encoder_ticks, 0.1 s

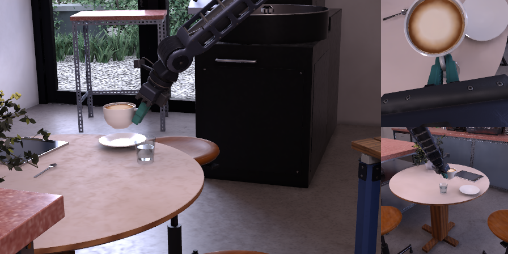R joints -51 52 12 78 -43 24 -132, 678 741 127, 39 37 -85, 69 -72 0, 8. Camera -961 1366 572, 87 -42 -26, -44 -90 -2
1465,2645,2187,2931,1557,2325,549,8

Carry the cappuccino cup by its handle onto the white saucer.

1510,2658,2200,2919,1558,2310,509,0
